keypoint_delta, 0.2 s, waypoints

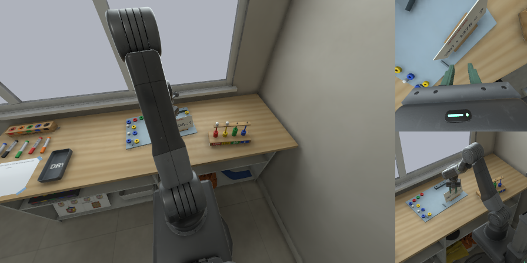R -159 627 616, 1 100 0, 92 -1 -40, 32. Base. Head -11 49. Camera 764, 0 75 66, 100 0 0

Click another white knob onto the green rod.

R449510502499499503495500496 B500500500
